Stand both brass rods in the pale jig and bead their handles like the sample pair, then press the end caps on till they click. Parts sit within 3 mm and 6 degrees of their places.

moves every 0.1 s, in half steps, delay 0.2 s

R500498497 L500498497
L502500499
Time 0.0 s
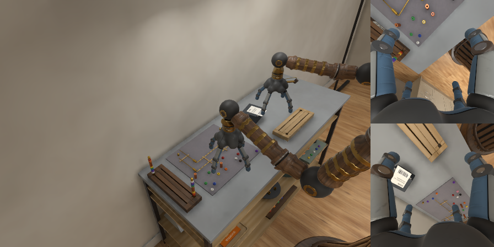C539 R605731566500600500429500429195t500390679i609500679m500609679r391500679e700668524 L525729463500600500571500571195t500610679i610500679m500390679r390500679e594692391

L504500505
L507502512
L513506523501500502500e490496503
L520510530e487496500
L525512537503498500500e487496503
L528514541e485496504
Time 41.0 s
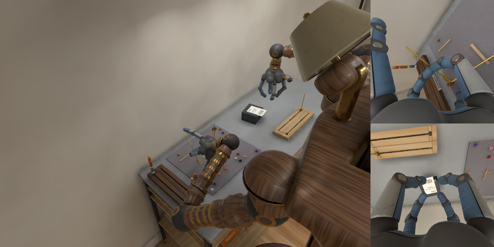C539 R603728585499600498400499506050t500466679i535500679m500535679r465500679e692646527 L482758505430557544565525572000t500508662i633500668m500492662r367500668e471743393

R406482458491440508500e438514538 L521488485514502520500e526526481
R406482458491440508500e433516539 L515494490509502514500e518518488
R409482458488440507500e429520537 L507496492
R409480458486440509500e419518537
R409480458486440509500e417520534 L500500497501500502500
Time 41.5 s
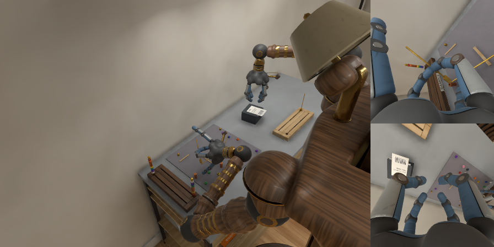C539 R577723574497599489414491449050t500466679i535500679m500535679r465500679e676649537 L488754501422537551562528574000t500508662i633500668m500492662r367500668e479752386

R409480458486440509500e410520532
R409480458486440509500e405520529
R408482456486442509500e396516525
R405482453488444507500e394514519
R403482450489446509500e386516515
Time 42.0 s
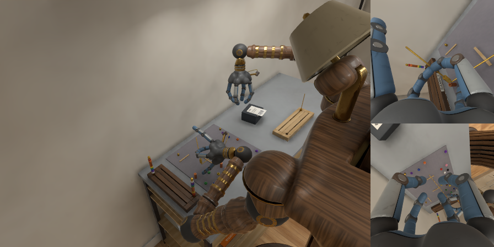C539 R552718563500597474458476413050t500466679i535500679m500535679r465500679e653653546 L488754501422536551561528574000t500508662i633500668m500492662r367500668e480752386

R403486447489454506500e385514508
R406490445489462506500e389514503
R406492442491470505500e394512496
R410496439493476503500e397510491
R410500437494484502500e403512486
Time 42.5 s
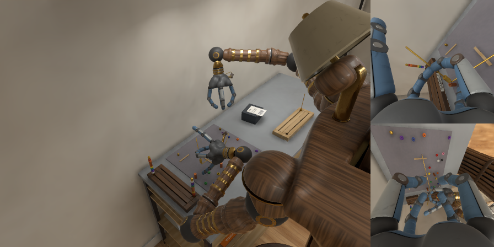C539 R525715549508593465501464407050t500466679i535500679m500535679r465500679e624656550 L488754501422536551561528574000t500508662i633500668m500492662r367500668e480752386

R411498435493492501500e405510482
R415502433494496499500e410510478
R415504433496500501500e413510475
R416508432496500501500e415514471
R423512434494500499500e415516468
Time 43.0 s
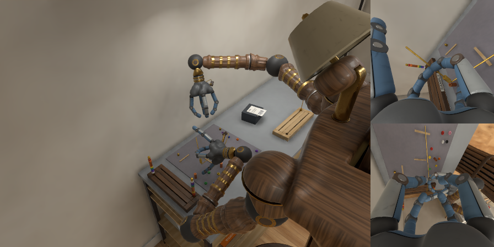C539 R500715532512591460512458410050t500466679i535500679m500535679r465500679e597658546 L488754501422536551561528574000t500508662i633500668m500492662r367500668e480752386

R445530439e439526475
R470544447e469528487
R493546462e488530494
R504534479e499526498
R505516491e500514500 Le502498499
